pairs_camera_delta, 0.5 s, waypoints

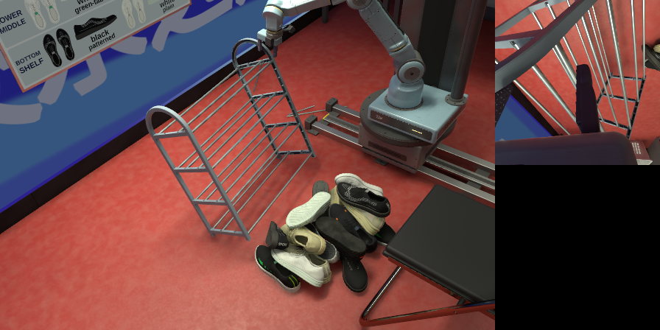R 114 -476 1956, 3 70 71, 76 45 -47, 72. Base. Camera 1593, -10 -73 -67

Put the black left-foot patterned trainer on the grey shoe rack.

position x=+6 y=+13 z=+11 rotation rx=-3.1 ry=+3.9 rz=-2.5 | base forward=+0 left=-4 turn_left=+0.0
